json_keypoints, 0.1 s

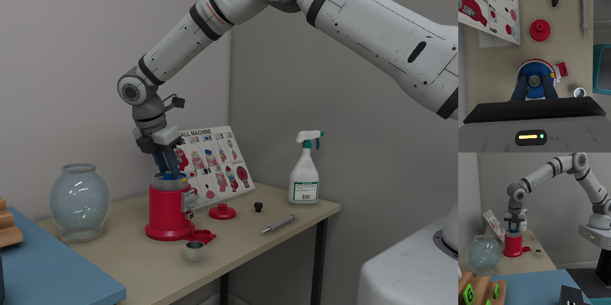R 703 123 157, 9 -40 -91, -98 -19 -1, 30. Camera -30 579 372, 73 -65 -19, -66 -75 3
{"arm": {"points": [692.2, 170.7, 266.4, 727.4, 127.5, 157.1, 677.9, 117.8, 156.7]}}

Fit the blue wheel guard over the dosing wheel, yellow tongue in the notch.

{"arm": {"points": [692.4, 170.8, 262.0, 723.7, 126.8, 152.7, 681.9, 118.6, 152.3]}}
